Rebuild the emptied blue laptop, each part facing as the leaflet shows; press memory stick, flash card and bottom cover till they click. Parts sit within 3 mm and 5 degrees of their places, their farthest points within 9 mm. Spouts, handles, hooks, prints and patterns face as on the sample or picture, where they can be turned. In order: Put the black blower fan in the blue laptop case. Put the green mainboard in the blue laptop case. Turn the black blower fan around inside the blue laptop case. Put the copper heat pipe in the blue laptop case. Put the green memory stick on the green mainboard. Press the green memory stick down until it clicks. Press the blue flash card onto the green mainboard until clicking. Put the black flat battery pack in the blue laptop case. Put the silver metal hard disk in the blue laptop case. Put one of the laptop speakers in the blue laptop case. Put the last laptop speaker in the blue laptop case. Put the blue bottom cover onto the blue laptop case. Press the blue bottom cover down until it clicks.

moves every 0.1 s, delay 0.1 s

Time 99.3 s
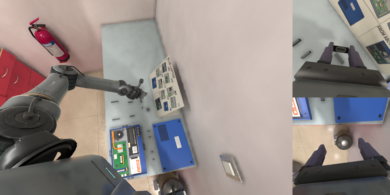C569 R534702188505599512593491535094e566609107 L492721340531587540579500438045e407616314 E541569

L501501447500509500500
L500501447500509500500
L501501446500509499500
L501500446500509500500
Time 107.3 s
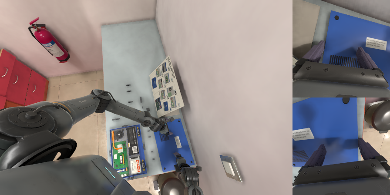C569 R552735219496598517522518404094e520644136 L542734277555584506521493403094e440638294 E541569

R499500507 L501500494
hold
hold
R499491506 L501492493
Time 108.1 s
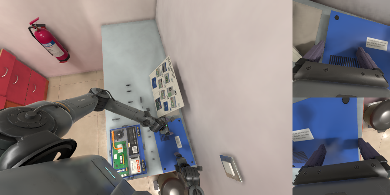C569 R552729219497599515522516404094e517644136 L542729277554584508522494403094e438637297 E541569

R471488501502500500500 L475489489
R461493500502501500500 L465495487
R454497499 L457498486498502499500
R450499499e514489479 L454499486
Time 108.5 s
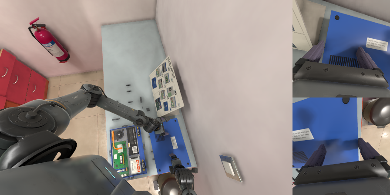C569 R540724217497599515521515403094e516640129 L531724275554584508522495403094e427634300 E541569

R450499499 L454499486
R450498499503501501500 L454499486497502499500
R450498499 L454500486
R449498499 L453500486
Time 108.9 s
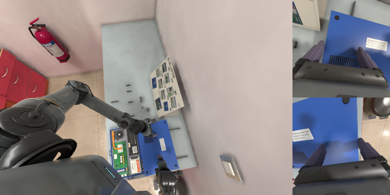C569 R517724214497599516520516403094e526636121 L508724272554584506521494402094e408628303 E541569

R450498498502500500500e505506508 L453499486498502499500
R450498498 L453499486
R450498499502501501500 L453499486
R450498499 L454499486498502500500
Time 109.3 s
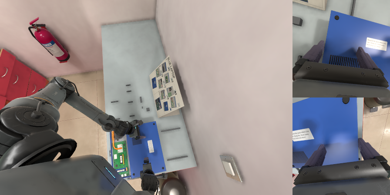C569 R496724210497599516519516403094e526639126 L487723269555584506520494402094e395621302 E541569

R451498499 L454500487
R452499500e474505513 L455501487
R457501500 L459502488
R470506501 L473507489
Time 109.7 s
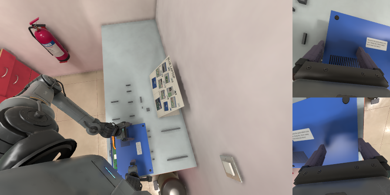C569 R475725207497599516518516403094e517642131 L468724266554584505519494402094e385615300 E541569

R486511504502501500500 L488512491
R496508505 L499509493
L500503493
hold
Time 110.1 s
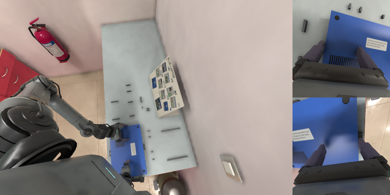C569 R470728206498599516518516403094e514642132 L462728265555584505519494402094e385616299 E541569

hold
hold
R500501505502499501500 L500501493
R500503505 L500504492
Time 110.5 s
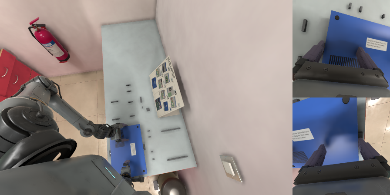C569 R470729206497599516518516403094e514642132 L462728265554584505519494402094e385616299 E541569

R500503505 L500504492
R500502505 L500503494
R500501503 L500502498
R501499498502500500500 L500500501
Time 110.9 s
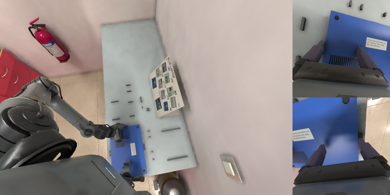C569 R470730206497599516518516403094e514642132 L462730265554584505519494402094e385617299 E541569

R502500495 L500500505
R502500492 L499501508
L499501507
hold
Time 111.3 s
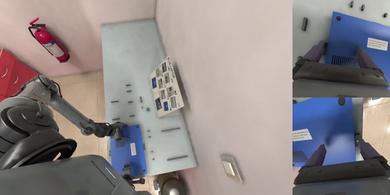C569 R471730204497598517518518403094e515641130 L461730267555584503518492402093e385616300 E541569

hold
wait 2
R500492499 L500492500
R500483498 L501485497501500500460
R501476492 L503485485501503502460
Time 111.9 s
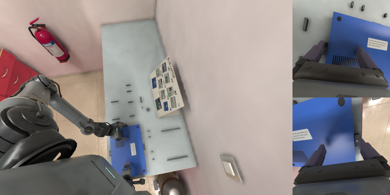C569 R471729204497598517519518403094e516641129 L461728267555584503518492402093e385615300 E541569

R502473485 L506488469502507504460
R504475480 L509494457503510505500
R504478478 L509500452503511506460
R503484482 L510502453503511506460
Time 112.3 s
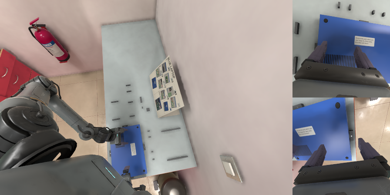C569 R471718198497598518518518403094e519638125 L464723255551586501509496401072e385617298 E541569

R502490489 L509504456502511506473
R501495495 L506509469502508504500
L504514483501504502500
L501514492500502501500
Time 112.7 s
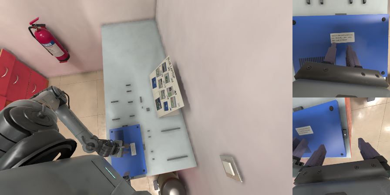C569 R473713193497598517519518403094e521636121 L468726236543590497494500400030e393629291 E541569

L500511498
L500509500
L500508501
L500509500
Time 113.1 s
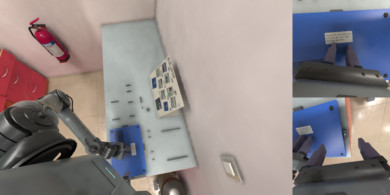C569 R472713193497598517518518403094e521636121 L468730235543590497492500400030e394630290 E541569

L500512500
hold
hold
hold
hold
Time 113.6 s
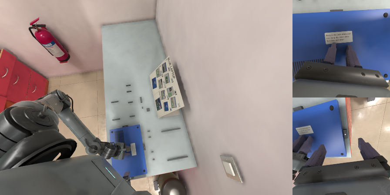C569 R472713193497598518518518403094e521636121 L468730235543590497492500400030e394631290 E541569

R501499498
R502499498
R502499498
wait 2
L500505500
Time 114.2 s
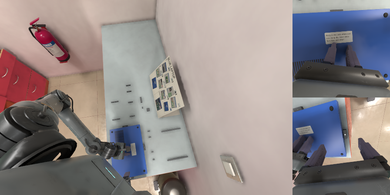C569 R473713193497598517518518403094e521636121 L468730235543590497492500400030e394631290 E541569

L499498500500500501540
L497486501500500500540
L494474501500500500540
L491468501500500500540
